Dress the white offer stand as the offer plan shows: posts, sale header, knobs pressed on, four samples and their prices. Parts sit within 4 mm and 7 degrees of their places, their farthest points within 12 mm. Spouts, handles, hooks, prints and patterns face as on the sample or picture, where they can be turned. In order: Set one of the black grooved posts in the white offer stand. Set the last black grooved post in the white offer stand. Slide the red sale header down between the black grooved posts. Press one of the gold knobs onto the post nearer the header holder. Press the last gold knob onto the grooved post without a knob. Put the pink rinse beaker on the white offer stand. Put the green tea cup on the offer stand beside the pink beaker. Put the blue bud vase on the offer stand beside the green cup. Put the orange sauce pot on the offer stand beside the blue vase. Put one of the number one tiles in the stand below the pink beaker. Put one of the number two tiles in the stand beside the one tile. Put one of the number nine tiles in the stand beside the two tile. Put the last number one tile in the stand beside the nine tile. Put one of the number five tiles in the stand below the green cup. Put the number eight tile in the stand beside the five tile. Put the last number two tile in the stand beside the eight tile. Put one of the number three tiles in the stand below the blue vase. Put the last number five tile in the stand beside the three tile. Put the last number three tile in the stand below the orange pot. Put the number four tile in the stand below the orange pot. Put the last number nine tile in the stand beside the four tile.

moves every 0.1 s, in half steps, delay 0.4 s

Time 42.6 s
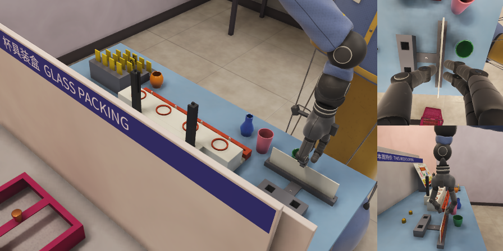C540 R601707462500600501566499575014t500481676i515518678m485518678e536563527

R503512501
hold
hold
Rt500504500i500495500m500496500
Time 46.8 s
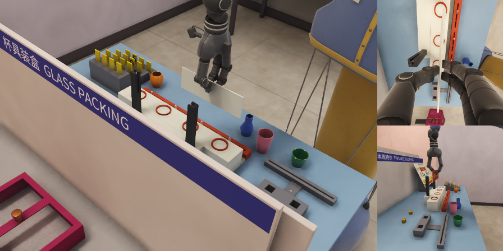C540 R523664493503600503566496575000t500489676i515510678m485510678e516534594

R431484505
R455496494
R477506488
R492506491
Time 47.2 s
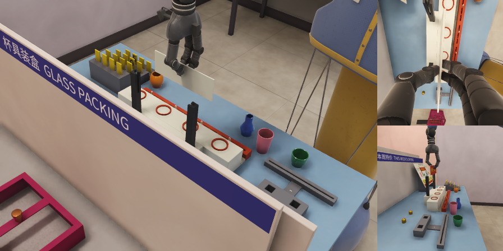C540 R505656499503600504566495575000t500489676i515510678m485510678e517531599

R501500497501500502500
hold
hold
hold
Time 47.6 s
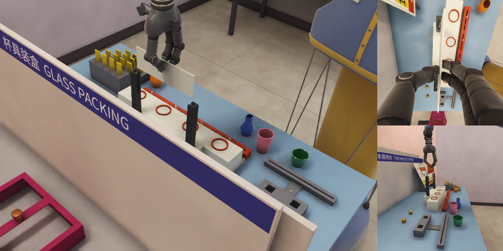C540 R493655499503600504566495575000t500489676i515510678m485510678e516532597

hold
R505496497
R505496497
hold
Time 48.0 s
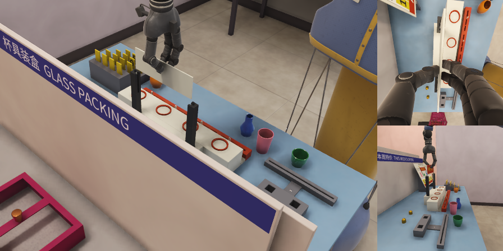C540 R493656498503600505566495575000t500489676i515510678m485510678e516532597

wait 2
R504502500500502500500
R504506500498502501500
R504508500
R503508501e499504494
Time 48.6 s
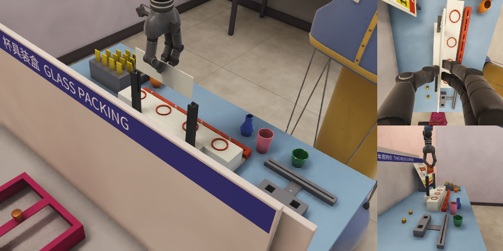C540 R493656498503600505566495575000t500489676i515510678m485510678e517532596

R503508501e498506492
R504506500
R504508500
R503510501e489520497
